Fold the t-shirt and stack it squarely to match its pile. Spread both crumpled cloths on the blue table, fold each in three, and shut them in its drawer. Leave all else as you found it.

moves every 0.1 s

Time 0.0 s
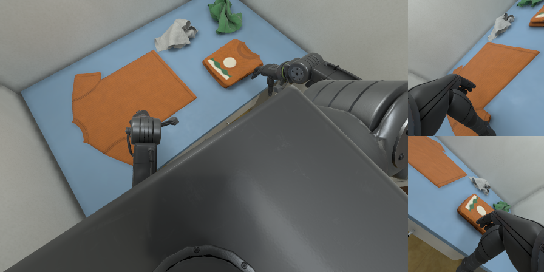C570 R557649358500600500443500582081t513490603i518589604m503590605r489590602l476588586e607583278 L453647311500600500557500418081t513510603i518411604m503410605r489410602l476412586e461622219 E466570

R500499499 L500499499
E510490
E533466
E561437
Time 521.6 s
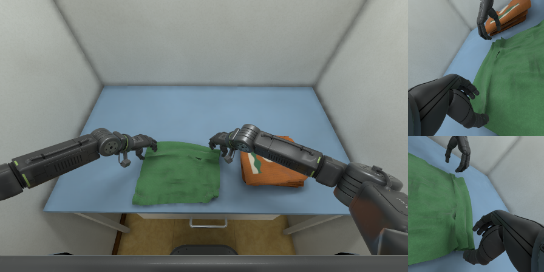C555 R514659342500600500429500571041t512513604i518566605m503566605r490567602l477568591e590599285 L444658339500600500429500429041t513487605i517434606m504434606r490433602l477432592e388584271 E500554

B435510499
B436510499
B440510499
B447509499
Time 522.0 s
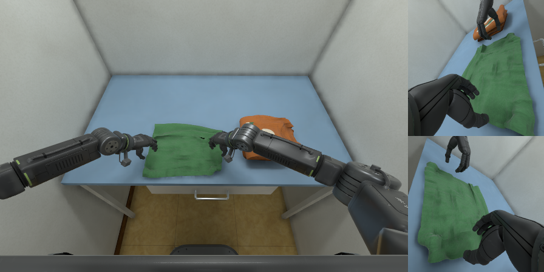C555 R514659344500600500429500570041t512513604i518566605m503566605r490567602l477568591e589599283 L444659340500600500429500429041t513487605i517434606m504434606r490433602l477432592e388584270 E500555

B457507499
B470504499
B484502500
hold
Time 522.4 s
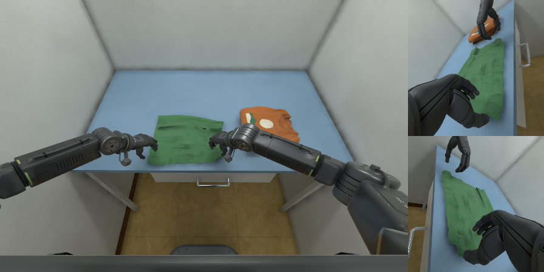C554 R514659344500600500429500571041t512513604i518566605m503566605r490567602l477568591e589599285 L445658341500600501429501429041t513487605i517434606m504434606r490433602l477432592e388584272 E500555

hold
hold
hold
R500497496
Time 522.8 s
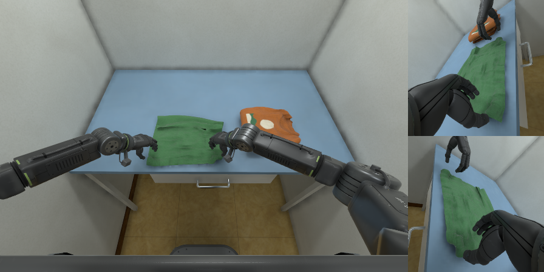C555 R514659343500600499429500571041t512513604i518566605m503566605r490567602l477568591e589599282 L444659339500600500429500429041t513487605i517434606m504434606r490433602l477432592e388584269 E500554

hold
hold
hold
hold
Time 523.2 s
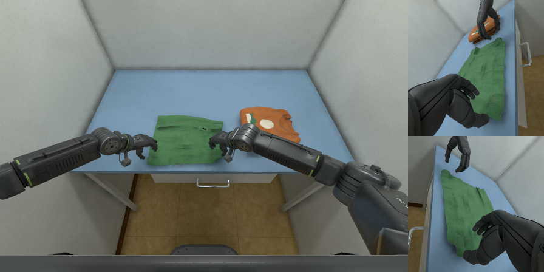C555 R514659343500600500429500570041t512513604i518566605m503566605r490567602l477568591e589599283 L444659340500600500429500429041t513487605i517434606m504434606r490433602l477432592e388584269 E500555

hold
hold
R500499498500502500500t500498500i500502500m500502500r500502500l500502500 L501499498500498500500t500502500i500498500m500498500r500498500l500498500
R499499498500504500500 L502499498500496500500
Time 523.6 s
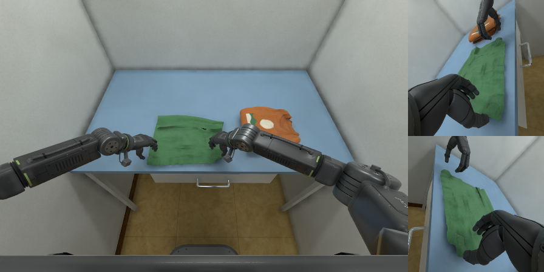C555 R514659343500600499430500571042t512512604i518566605m503567605r490568602l477569591e589599283 L444659340500600500430500429042t513488605i517433606m504433606r490432602l477431592e388584269 E500554

R497500497499507500500 L502500497499493500500
R496500496499510500500 L502500496499490501500
R495500494499513499500 L503500495499487501500
R495500493499515499500 L503500494499485501500
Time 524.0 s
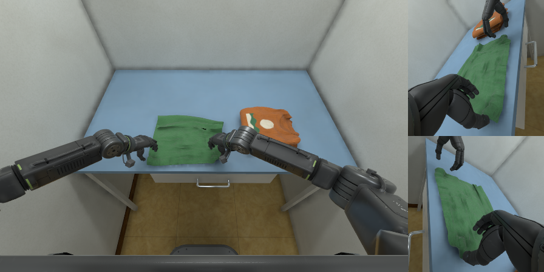C555 R513659342500600498438501579044t512511604i518567605m503568605r490569602l477570591e588601281 L445659339500600499438499421044t513489605i517432606m504432606r490431602l477430592e388585268 E500554

R495500493499518499500 L504501493498482501500
R495501494498519499500 L504501494498481501500
R495502494498520499500 L504502495498480501500
R495503494498520499500 L503503495498479501500
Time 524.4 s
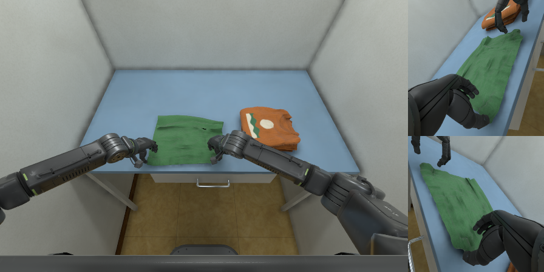C555 R511660340500600496456504590044t512511604i518567605m503568605r490569602l477570591e584605279 L446660337499600496456496410044t513489605i517432606m504432606r490431602l477430592e389589266 E500554

R495503495498521499500 L503504495498479501500
R496503495498521499500 L503504495498479501500
R497503496498521499500 L503504496498479501500
R498505496498520499500 L502504497498479501500
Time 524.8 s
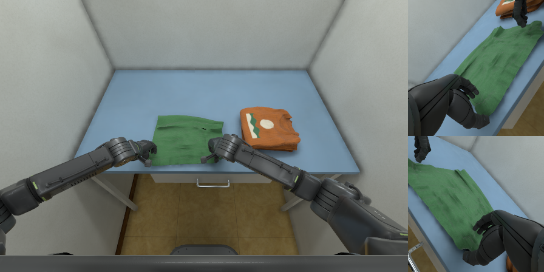C555 R510661339500600493478507597044t512511604i518567605m503568605r490569602l477570591e579609277 L447661336499600494479494403044t513489605i517432606m504432606r490431602l477430592e391593264 E500554

R498505497499520499500 L502505497498480501500
R499506498499519498500 L501506498498481501500
R499507498499515499500 L501508498499486501500
R500509498499509499500e491503501 L501509499499491501500
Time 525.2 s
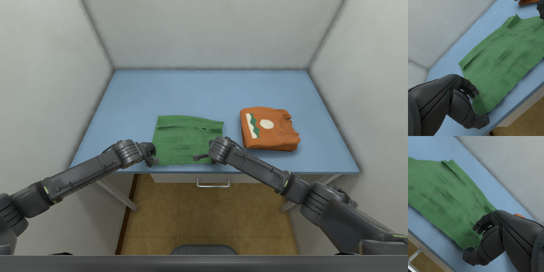C555 R509663339500600492497508600044t512511604i518567605m503568605r490569602l477570591e574612276 L447663335500600492498492400044t513489605i517432606m504432606r490431602l477430592e394598264 E500554

R501512498 L501512499
R501514499 L501513499
R500514499 L501514499e504503502
R500513499 L501513499
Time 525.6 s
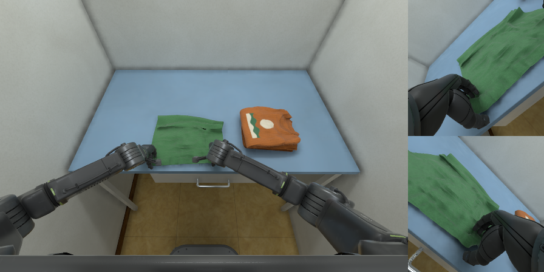C555 R509668338500600491500509600044t512511604i518567605m503568605r490569602l477570591e572613276 L447668335500600491500491400044t513489605i517432606m504432606r490431602l477430592e396600264 E500554

R500510499 L501510499
R501508499 L500508499
hold
hold
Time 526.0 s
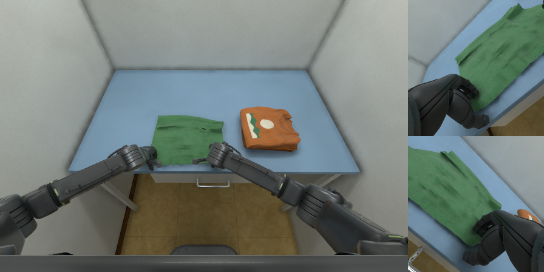C555 R509670338500600491500509600044t512511604i518567605m503568605r490569602l477570591e571613275 L447670335500600491500491400044t513489605i517432606m504432606r490431602l477430592e397600264 E500554

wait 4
R501499500
hold
hold
L501500499
R501500499 L501501499
hold
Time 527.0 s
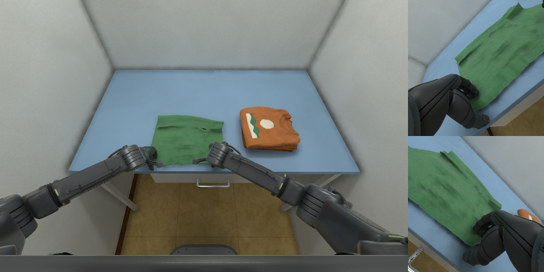C555 R509670339500600491499509600044t512511604i518567605m503568605r490569602l477570591e571613275 L447671335500600491500491400044t513489605i517432606m504432606r490431602l477430592e397600264 E500554

L501501499
R501500498 L500501498
R501500496 L500502496
R500500491 L500502492
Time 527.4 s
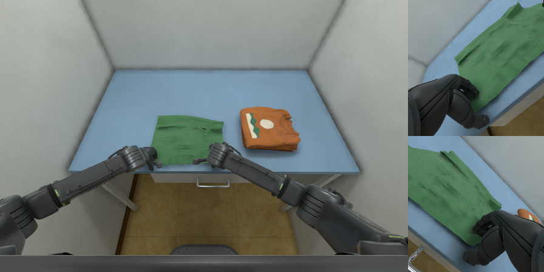C555 R509670338500600491500509600044t512511604i518567605m503568605r490569602l477570591e571613275 L447671335500600491500491400045t513489605i517432606m504432605r490431602l477430592e397601264 E500554

R500500486 L501502489
R500499483 L500501486
R500499481 L500500484
R500499480 L500500483
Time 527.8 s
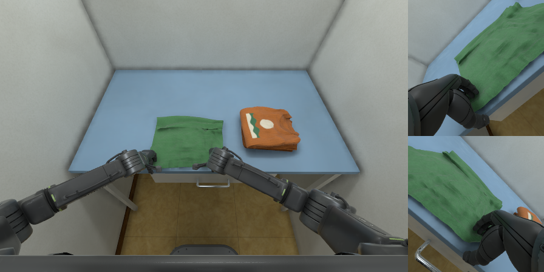C555 R509670334500600491499509600044t512511604i518567605m503568605r490569602l477570591e573615273 L447671332500600492500492400045t513489605i517431606m504432605r490431602l477430592e396600262 E500554

R501500480 L501500484i501501499
R501500480 L501500484500500500500
R501500480 L501500484
R500499482 L501500485
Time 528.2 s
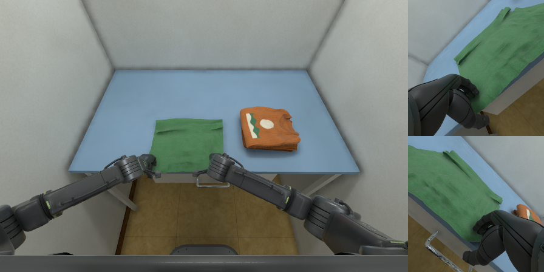C555 R509670327500600491500509600044t512511604i518567605m503568605r490569602l477570591e575616269 L447671326500600492500492400045t513489605i518433605m504432605r490431602l477430592e394600259 E500554

R500499485 L500500488i499499501
R500499489 L500500492m500500499
L500500495
R501500497
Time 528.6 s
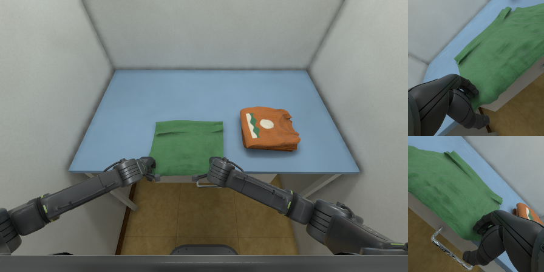C555 R509670324500600491499509600044t512511604i518567605m503568605r490569602l477570591e576617267 L447671324500600492500492400045t513489605i517431606m504432605r490431602l477430592e393600257 E500554

hold
Li500501500m500500501
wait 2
R500499499502500500500 L501499499502500500500i501502499
R500498499505500500500 L501498499504500500500
R500498498509500500500 L501497498508500500500
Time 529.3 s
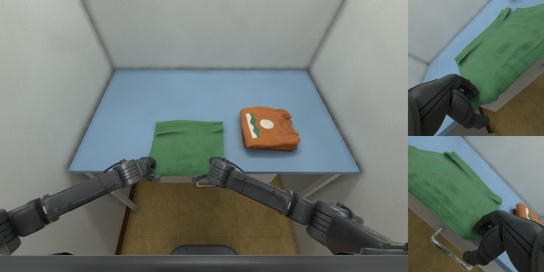C555 R509670324500600493499507600044t512511604i518567605m503568605r490569602l477570591e576617267 L447671324500600493500493400044t513489605i518433605m504432605r490431602l477430592e393600256 E500554

R500498498512500500500 L501497497512500500500i500499500
R500498497516500500500 L501497497515500500500
R499498497518500500500 L501498497518500500500
R499499497520500500500 L501498497520500500500
